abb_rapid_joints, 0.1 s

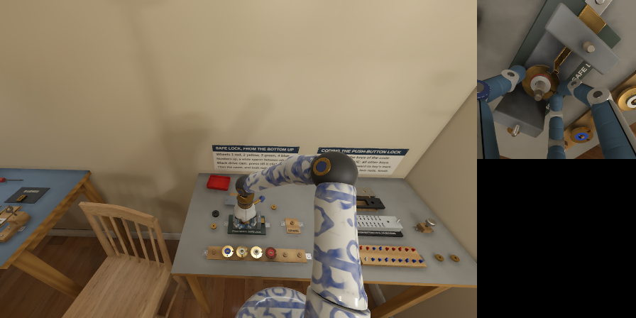R joints 14 55 44 105 -54 45 -127, 496 144 37, 0 0 -100, -99 -12 0, 30, tips 0 -50 147, 8 5 146, -8 4 145. Torso joints 570. Base. Camera 25 154 805, 77 3 -64, 4 -100 0
MoveAbsJ [14.5,54.6,44.1,104.6,-54.0,44.9,-127.3], vmax, fine, tool0;
g_MoveTo 29.8;
Set_thumb [0.0,-50.4,146.7];
Set_index [8.0,4.6,145.7];
Set_middle [-8.1,4.2,145.2];
Set_torso [570.0];
Set_base [0.0,0.0,0.0];

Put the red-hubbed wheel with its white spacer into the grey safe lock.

MoveAbsJ [14.0,55.1,43.5,104.7,-54.6,44.1,-126.8], vmax, fine, tool0;
g_MoveTo 14.8;
Set_thumb [0.0,-39.6,145.7];
Set_index [4.6,-3.2,142.4];
Set_middle [-4.8,-1.7,142.5];
